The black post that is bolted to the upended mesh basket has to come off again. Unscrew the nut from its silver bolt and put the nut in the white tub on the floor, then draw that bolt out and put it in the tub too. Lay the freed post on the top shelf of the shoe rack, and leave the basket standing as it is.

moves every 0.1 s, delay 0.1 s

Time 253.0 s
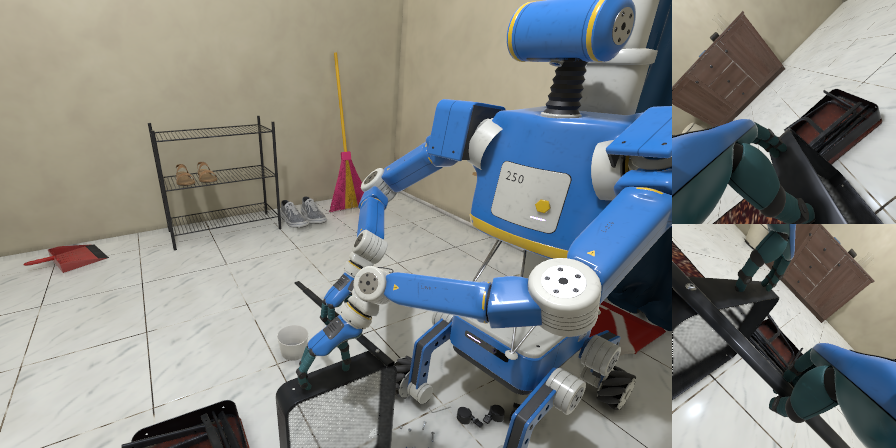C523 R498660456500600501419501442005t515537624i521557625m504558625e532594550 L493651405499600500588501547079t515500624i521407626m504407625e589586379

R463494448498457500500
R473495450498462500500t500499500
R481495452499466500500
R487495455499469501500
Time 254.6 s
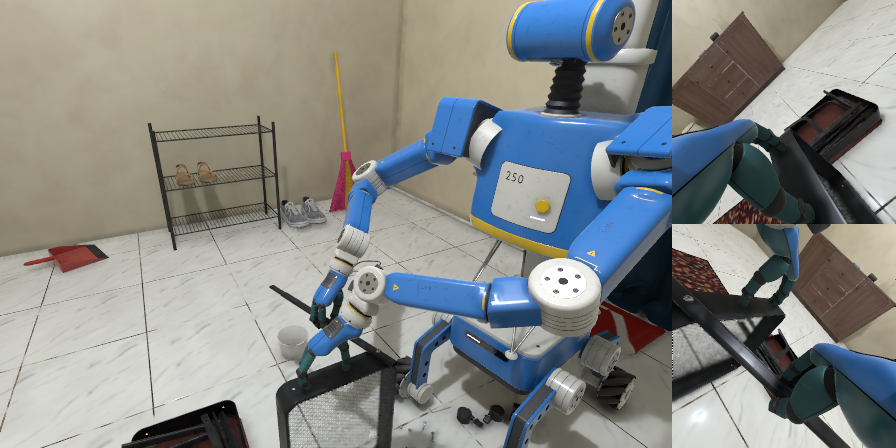C523 R496656454501600500423500437008t515535625i522559626m504558625e530590551 L493651405499600500588501547079t515500624i521407626m504407625e589586379

R549499519501537500500
R532504509501524500500
R512514502501508500500i499497499
R488516496501491500500t500503499
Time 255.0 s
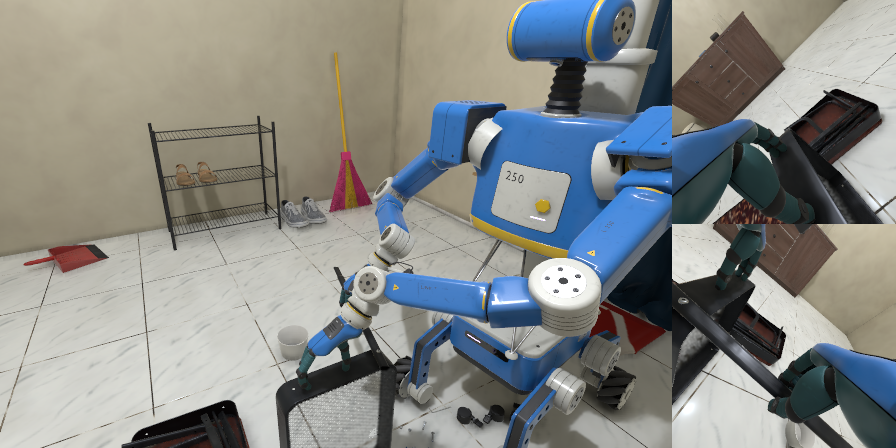C523 R514656463500600499402500482009t515534625i522559626m504558625e546604552 L493651405499600500588501547079t515500624i521407626m504407625e589586379

R469510490501477500500e473478503
R456502481501467500500t500503499i500500499e459467500
R448498472501459499500i500501500
R455496473500464499500
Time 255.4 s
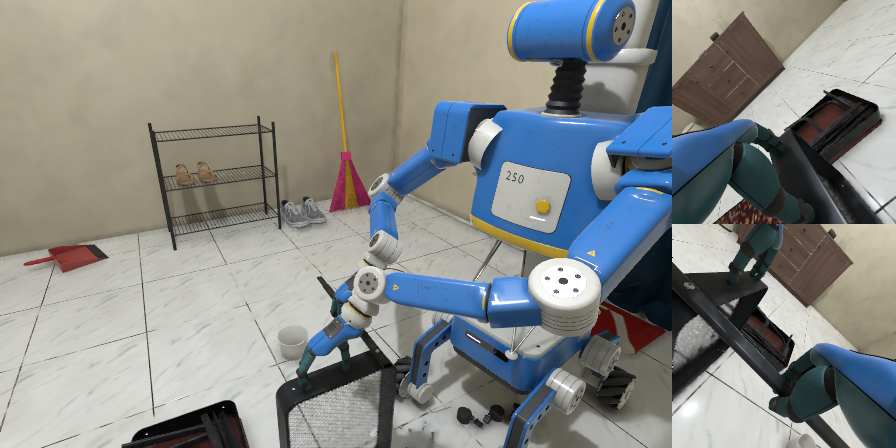C523 R503661459500600501412500453005t515537624i521556625m504558625e534595551 L493651405499600500588501547079t515500624i521407626m504407625e589586379

R473495483499480500500t500501500i500501501
R492498494499493500500t500499500
hold
Rt499498500
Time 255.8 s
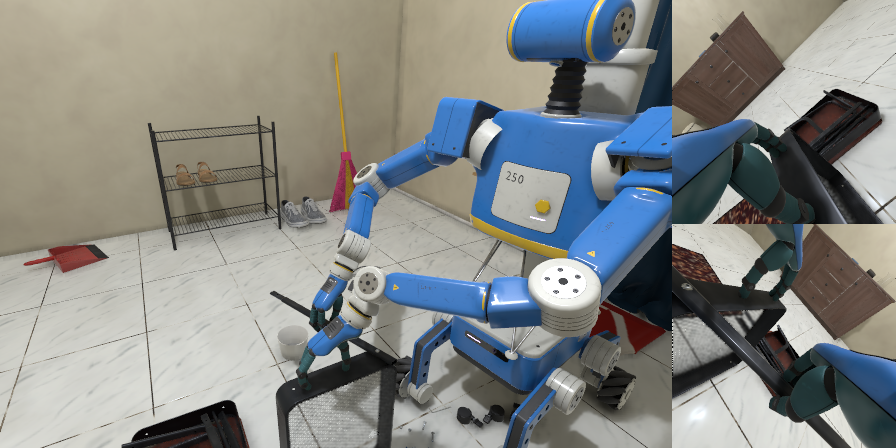C523 R493660453500600500426500433005t516537624i521558626m504558625e529591549 L493651405499600500588501547079t515500624i521407626m504407625e589586379

R498499496500497500500
R485499479500482500500t500499500
R471499460500467499500
R467497451500461500500t500501500
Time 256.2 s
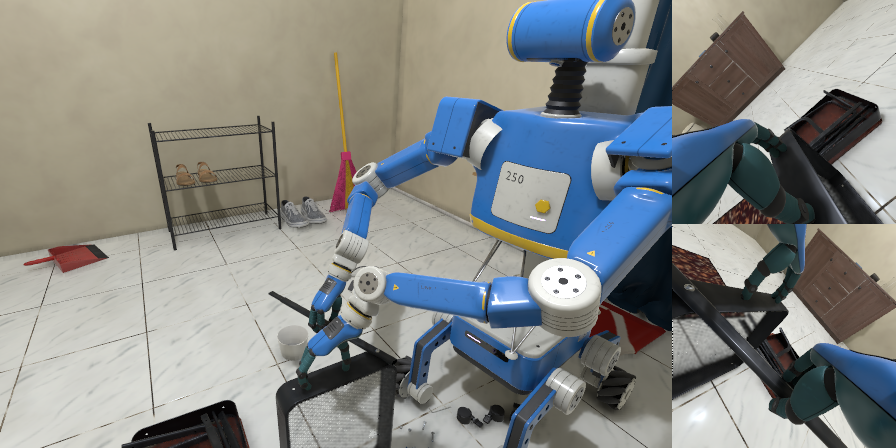C523 R492660450500600500432500426008t515535624i521557626m504558625e526589547 L493651405499600500588501547079t515500624i521407626m504406625e589586379

R474495451499463500500
R482495453499466500500t500501500
R487495455499469500500
R494495461500474500500t500501500
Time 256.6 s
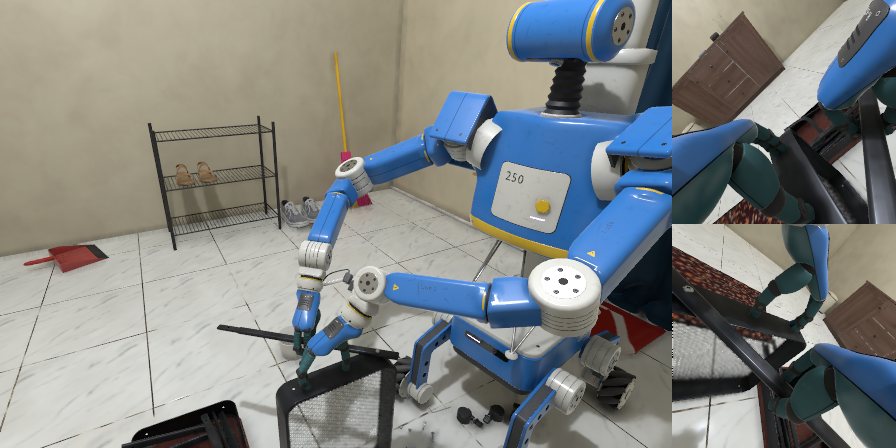C523 R481659432500600500475500403007t515535624i521557626m504558625e513581527 L493651405499600500588501547079t515500624i521407626m504407625e589586379

R499492480499486500500t500501500
R501489503500502501500
R503492527500517501500
R508497541500528500500
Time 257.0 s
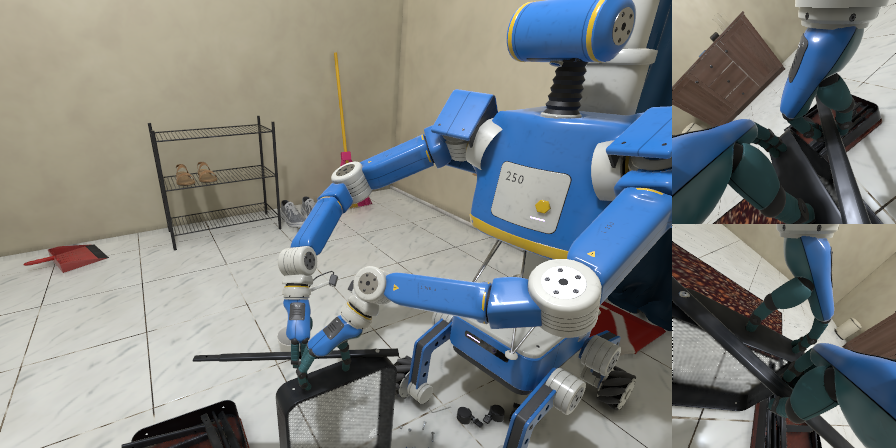C523 R480657423500600500495500400007t515536624i521558626m504558625e510580518 L493651405499600500588501547079t515500624i521407626m504407625e589586379

R517500548500533499500i500499499e519506556
R522499548500536499500e530520555
R528499548500539500500e538527552
R537499549500543500500e546531546
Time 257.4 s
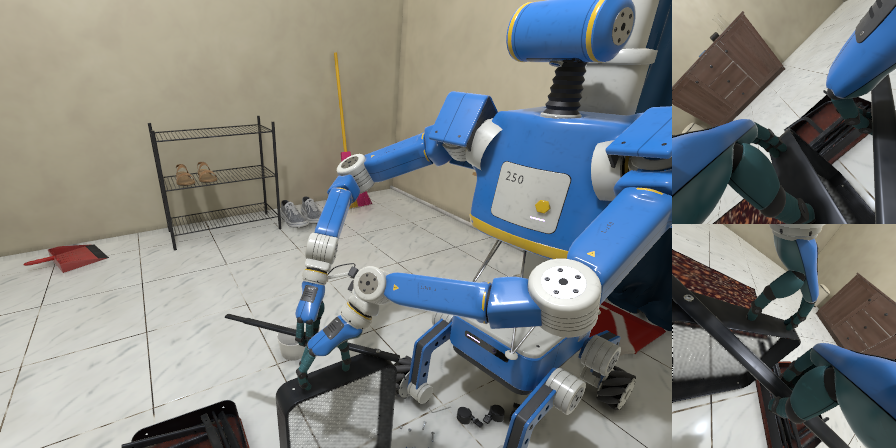C523 R485656440501600500456501410008t515535625i521559626m504558625e516581538 L493651405499600500588501547079t515500624i521407626m504407625e589586379

R548500546500547500500e552538537
R555499540500549500500t500502499e553543523
R554499530500545501500i500498499e546541508
R549499519501537500500
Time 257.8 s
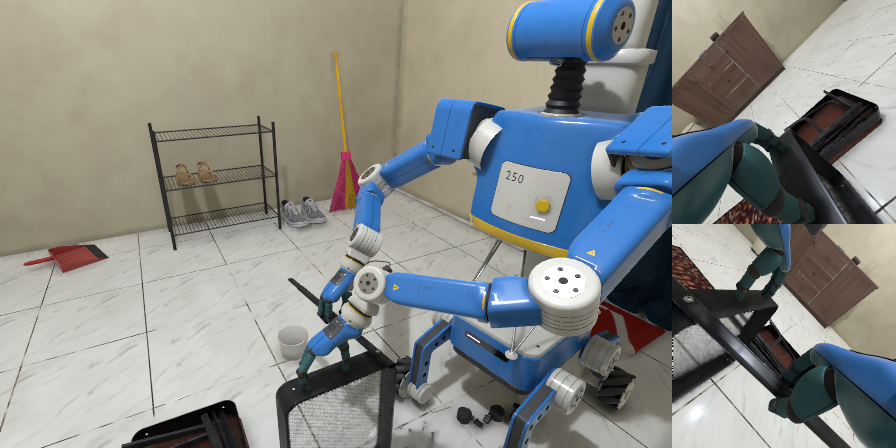C523 R502656458501600499413500450008t515535625i521559625m504558625e535594553 L493651405499600500588501547079t515500624i521407626m504407625e589586379

R532504509501523500500i500498500
R512515502501508500500
R489518496501492500500
R469511490501478500500
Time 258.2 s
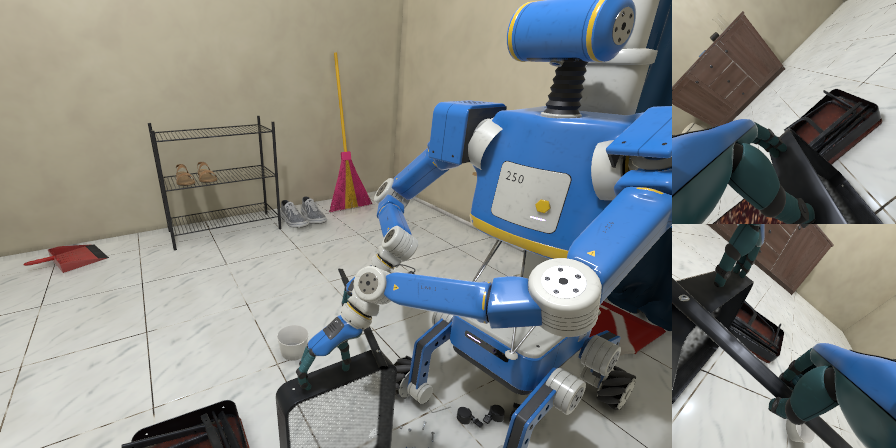C523 R515658463500600499402499483008t515535624i521558625m504558625e546605552 L493651405499600500588501547079t515500624i521407626m504407625e589586379

R455501482501467500500i500500499
R447497472501459499500i500501500
R447496462500454499500e447460477
R451495453499453499500t501501501e446461463
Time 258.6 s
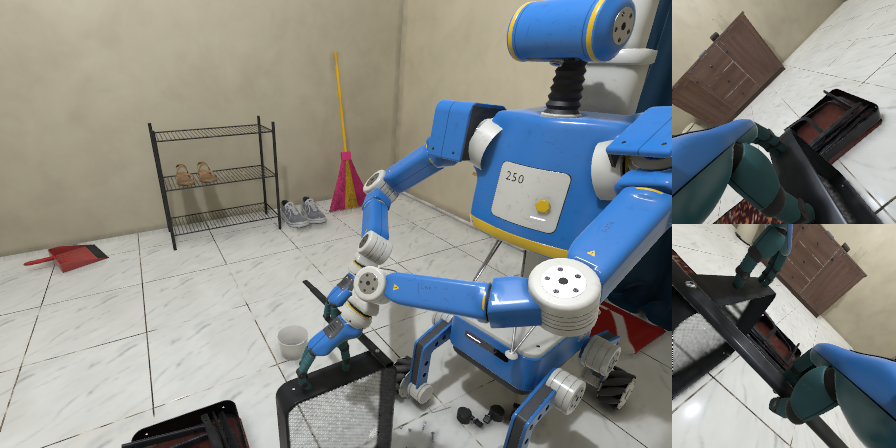C523 R500661457500600501415500447006t515536624i521557625m504558625e534595551 L493651405499600500588501547079t515500624i521407626m504406625e589586379

R459495449499455500500e451464453
R470494449499461500500e460472448
R477494451499464500500t500500499e470481446
R485495454499468500500t500500499e481493448
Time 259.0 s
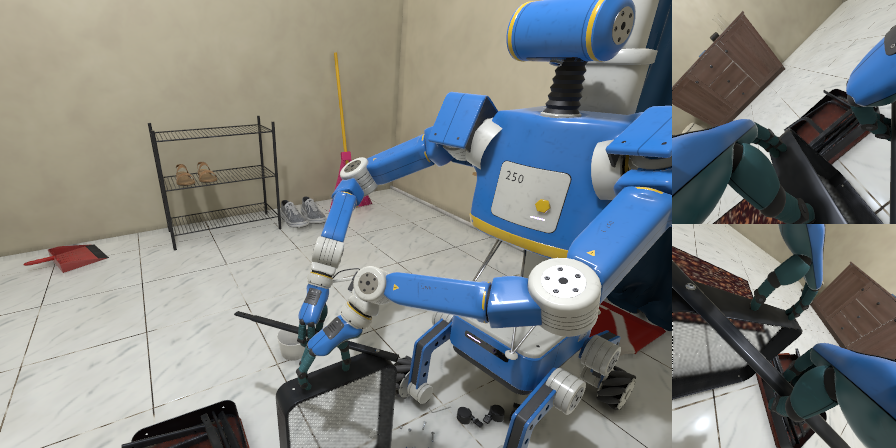C523 R484660439500600501460501409006t516536625i521558625m504558625e516582534 L493651405499600500588501547079t515500624i521407626m504407625e589586379

R490496456499470500500
R497494470499480500500t499499500
R500489490499493500500
R502490516500510501500
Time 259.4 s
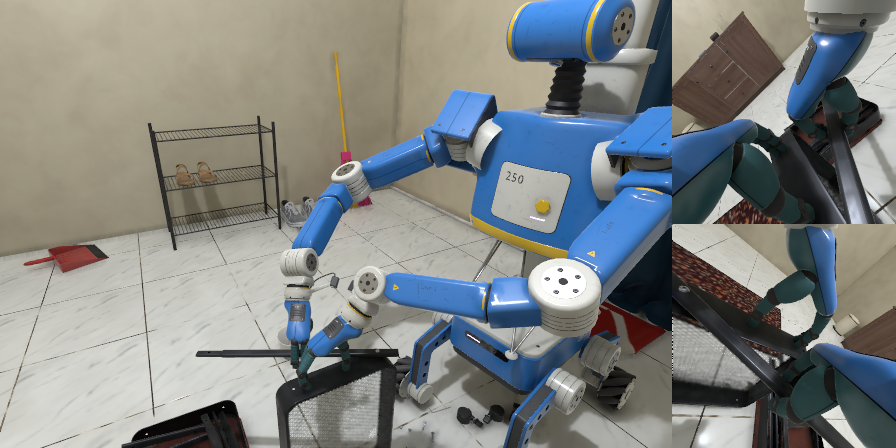C523 R480658423500600500496500400007t516536624i521558625m504558625e511581516 L493651405499600500588501547079t515501624i521407626m504407625e589586379

R505494535500523500500
R513499545500531499500t500501500e511495552
R519499547500534499500e525513556
R524499547500537500500e534523554
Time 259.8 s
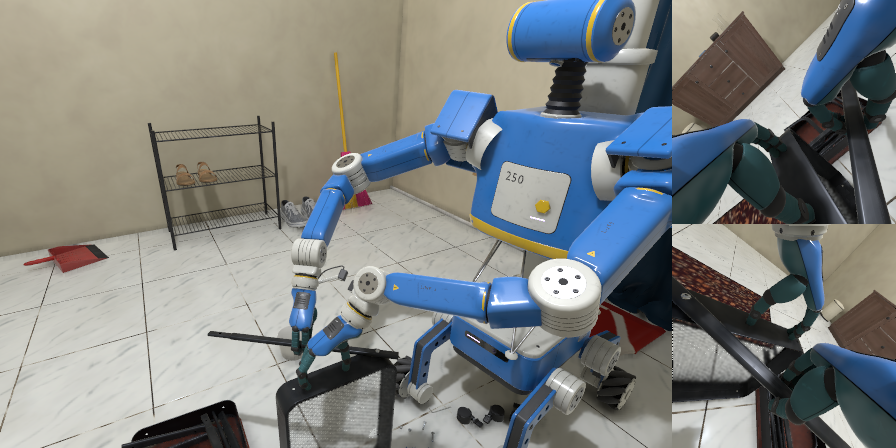C523 R481656433500600500473500404008t515535624i521558625m504558625e512577529 L493651405499600500588501547079t515501624i521407626m504407625e589586379

R533499549500541500500e540528549
R543500549500546500500t500502500e548534544
R552499543500548500500i500498500e552541531
R556499535501547501500t500503500e550543515
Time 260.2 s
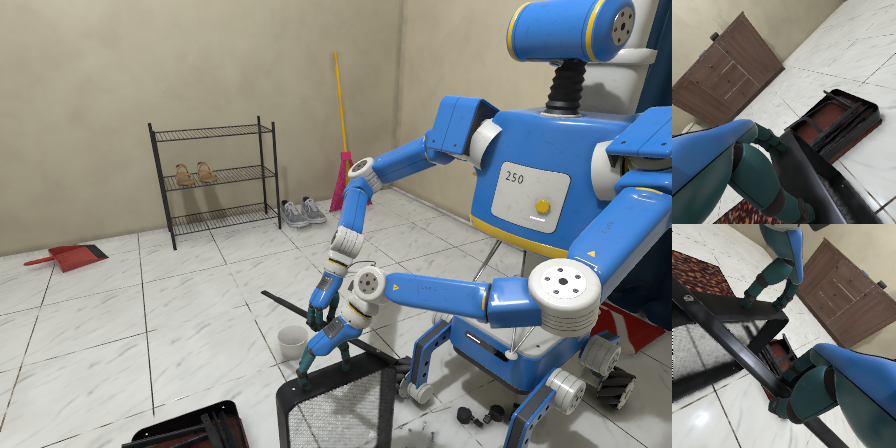C523 R494656452501600500428500431009t515534625i521559626m504558625e526587549 L493651405499600500588501547079t515500624i521407626m504407625e589586379

R552498524501541501500e542540501
R543501515501532500500t501503499e532534493
R522510506i499497499
R501519500501500500500t501503499
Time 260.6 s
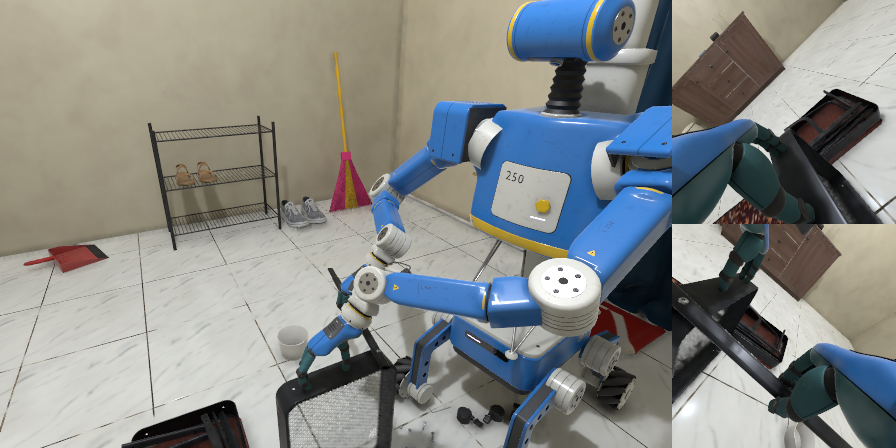C523 R513656463500600499402499479008t515535625i521559626m504558625e543602553 L493651405499600500588501547079t515500624i521407626m504407625e589586379

R477516493501484500500t500504499
R462506486501472500500t500503499i500498499
R451498476501462499500i501501500
R449496470500459499500e453461487
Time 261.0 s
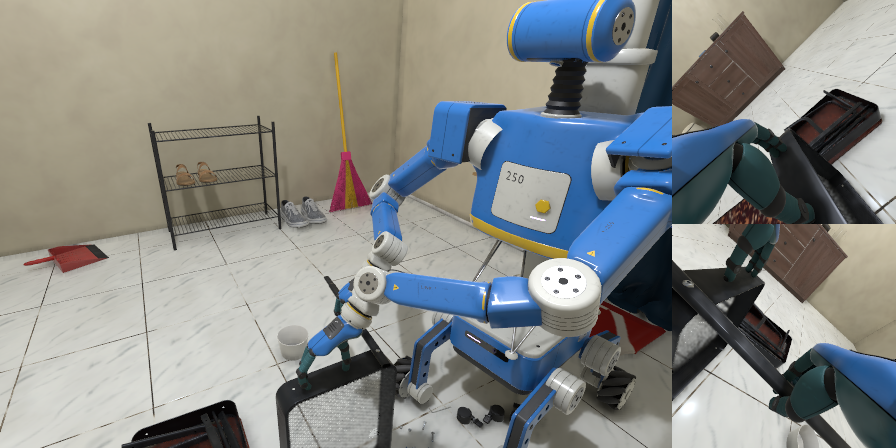C523 R507661461500600500406500466004t515537624i520556625m504558625e540600552 L493651405499600500588501547079t515500624i521407626m504406625e589586379

R463496477499471500500
R483496489t500499500
hold
R500499499t500498500
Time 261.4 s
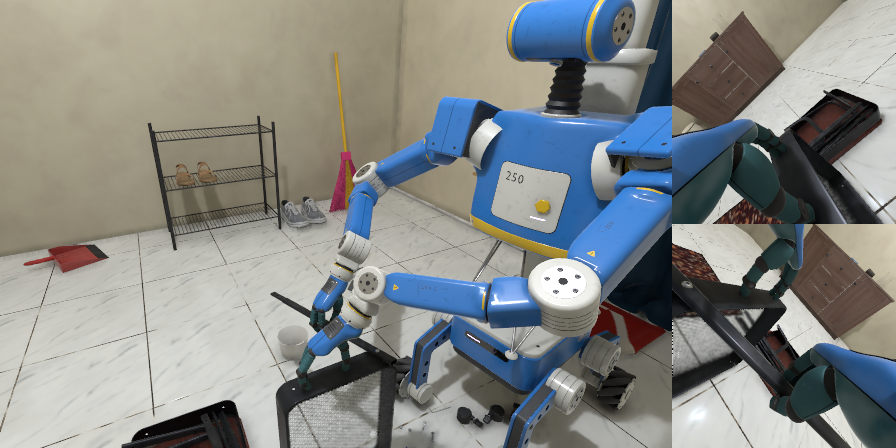C523 R493660453500600500426500433005t515538624i521557625m504558625e528589549 L493651405499600500588501547079t515500624i521407626m504407625e589586379

hold
R492500489500490500500
R478499470500473499500
R468496455500462500500
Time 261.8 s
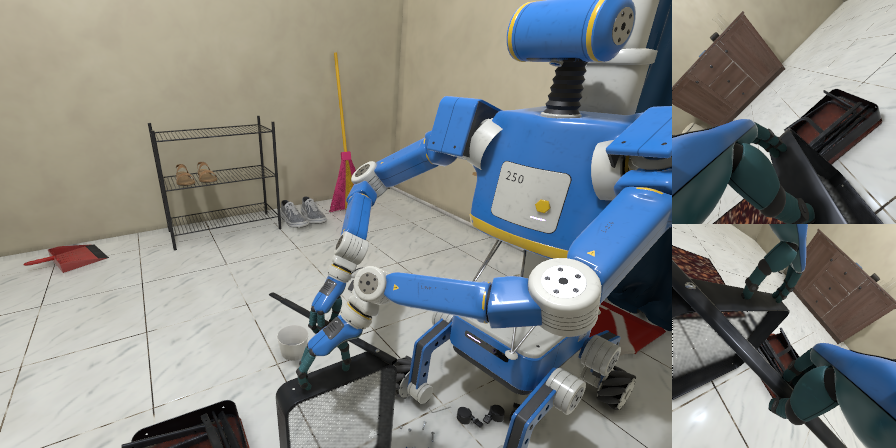C523 R492661450500600500432500427007t515535624i521557625m504558625e527589548 L493651405499600500588501547079t515500624i521407626m504406625e589586379

R470494451500462500500t500501500
R478495453500466500500
R484495455500469500500
R490496457499471500500
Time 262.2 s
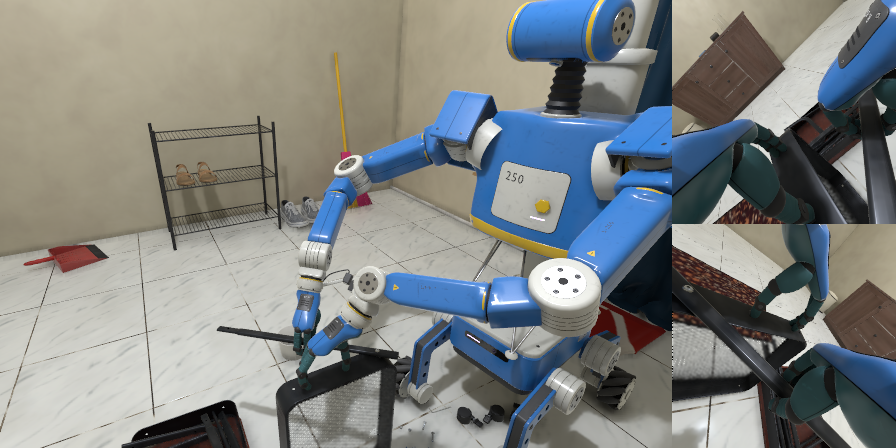C523 R481659432500600501475501403007t515535624i521557625m504558625e513579529 L493651405499600500588501547079t515500624i521407626m504407625e589586379

R497494469499478500500
R501490489499492500500
R502489513500508501500
R504493534501522501500
